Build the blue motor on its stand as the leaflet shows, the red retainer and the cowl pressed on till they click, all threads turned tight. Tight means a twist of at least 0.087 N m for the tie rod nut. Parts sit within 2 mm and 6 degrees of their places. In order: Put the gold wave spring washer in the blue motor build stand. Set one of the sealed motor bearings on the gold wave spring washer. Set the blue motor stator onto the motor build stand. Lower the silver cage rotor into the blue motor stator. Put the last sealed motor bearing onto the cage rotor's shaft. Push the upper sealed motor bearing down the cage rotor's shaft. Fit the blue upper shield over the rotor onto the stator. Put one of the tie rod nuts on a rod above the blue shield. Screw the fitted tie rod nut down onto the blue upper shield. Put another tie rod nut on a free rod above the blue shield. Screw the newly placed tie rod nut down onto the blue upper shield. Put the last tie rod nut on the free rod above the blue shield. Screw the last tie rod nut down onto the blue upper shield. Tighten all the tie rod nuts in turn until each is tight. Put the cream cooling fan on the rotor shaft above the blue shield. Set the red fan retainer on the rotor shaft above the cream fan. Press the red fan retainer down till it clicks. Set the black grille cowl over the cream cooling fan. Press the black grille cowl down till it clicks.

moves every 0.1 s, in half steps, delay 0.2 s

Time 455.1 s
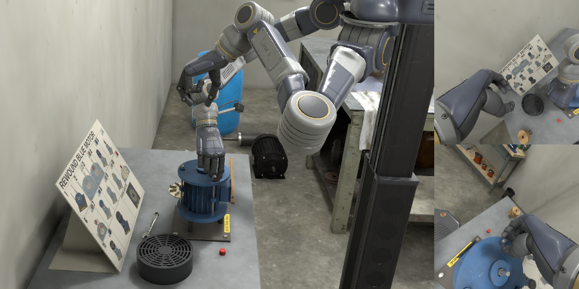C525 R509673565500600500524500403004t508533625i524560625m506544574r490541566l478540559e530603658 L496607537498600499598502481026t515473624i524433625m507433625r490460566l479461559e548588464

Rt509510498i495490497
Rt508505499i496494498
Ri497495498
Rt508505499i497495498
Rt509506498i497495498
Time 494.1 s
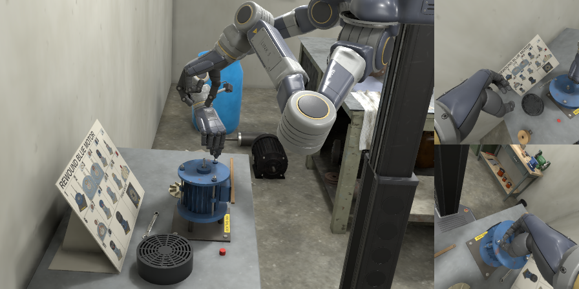C525 R508669593500600500549500413000t515538624i516558625m507545563r490543557l478542551e538599673 L496607537498600499598502481026t515473624i524433625m507433625r490460566l479461559e548588464

hold
R503502499
R503500499
hold
hold
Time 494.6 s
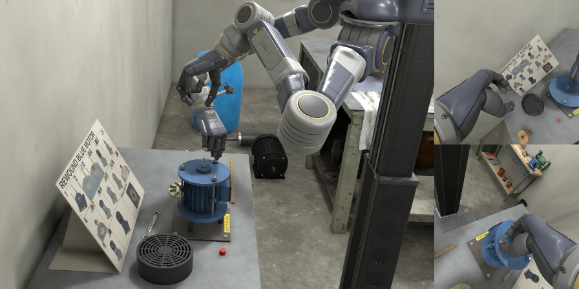C525 R509671593500600500549500413000t515538624i516558625m507545563r490543557l478542551e538599673 L496607537498600499598502481026t515473624i524433625m507433625r490460566l479461559e548588464

R502500501
Rt501508498i502490497m500501499r500501499
R502502501
hold
R503502499
R503502499
R503504502
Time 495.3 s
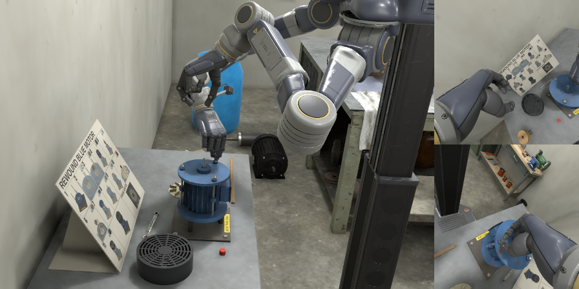C525 R509671593500600500549500413000t515537624i517557625m507545563r490543556l478542551e538599673 L496607537498600499598502481026t515473624i524433625m507433625r490460566l479461559e548588464

R503504502
R502504501
R502504501
R502504501
hold
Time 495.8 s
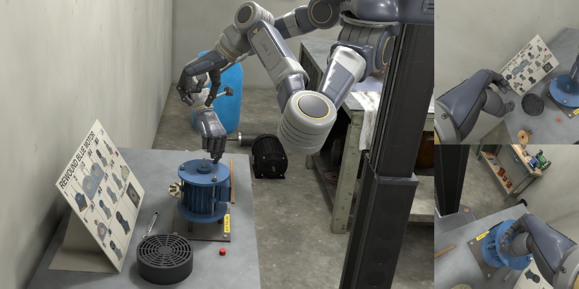C525 R509672593500600500549500413000t515537624i517557625m507545563r490543556l478542551e538600673 L496607537498600499598502481026t515473624i524433625m507433625r490460566l479461559e548588464

R503502502
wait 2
Ri501492498m500500501
Rt500499499i500501499m500500502r500500501l500500501
Rt500495500i501505500r500499502l500499502
Rt497496500i503504500m500500503r500499503
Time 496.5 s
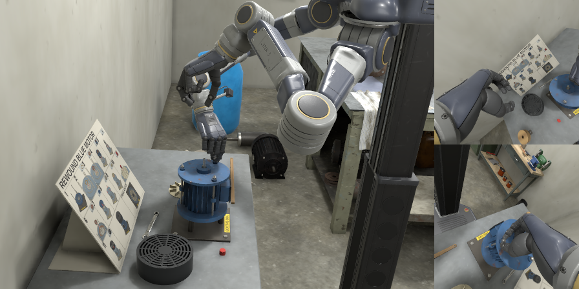C525 R509673593500600500549500413000t515537624i516558626m507545563r490543556l478542551e538600672 L496607537498600499598502481026t515473624i524433625m507433625r490460566l479461559e548588464

R502498501t493499500i506501500l501499502
Rt490503500i508497500m500500502r500500502l501500502
Rt491505500i508495500m500500502
Rt497506500i504494500r500500501
Rt504508500i499492499r500500501l500500501
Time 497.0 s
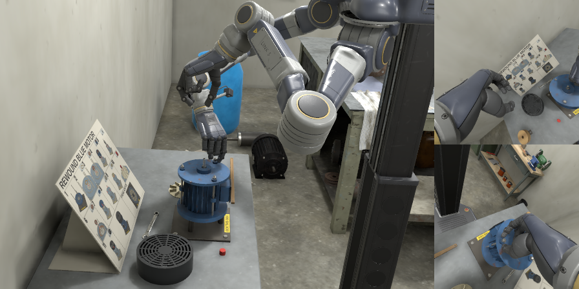C525 R509673593500600500549500413003t507535624i524560625m507545566r490542559l478541554e538600673 L496607537498600499598502481026t515473624i524433625m507433625r490460566l479461559e548588464

Rt508510499i495490497
Rt509506500i495493498m500500501r500500501
hold
Rt508505499l500500501
Ri497493497
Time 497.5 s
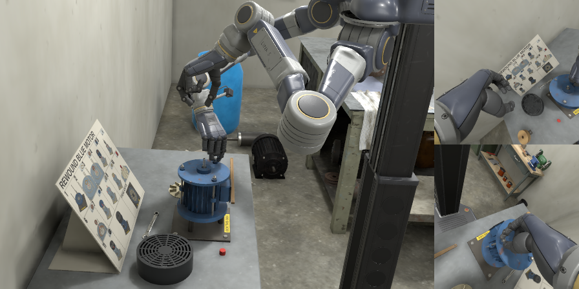C525 R509673593500600500549500413000t508541625i523555626m507545568r490543561l478541555e538600673 L496607537498600499598502481026t515473624i524433625m507433625r490460566l479461559e548588464

Rt508507497i497493497
Rt508507497i496492497
Rt508508496r500500501
Ri497491496
Rt506510496i499490496
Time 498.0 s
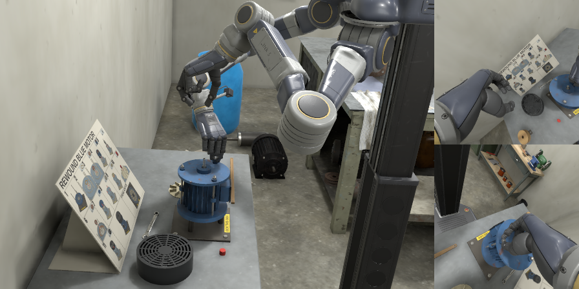C525 R509673593500600500549500413000t512538625i519557626m507545569r490543561l478541556e538600672 L496607537498600499598502481026t515473624i524433625m507433625r490460566l479461559e548588464

Rt503500500i499500499m500500501
Rt502497500i500502500
Rt501495500i500504500
Rt499496500
Rt494498500i504501500
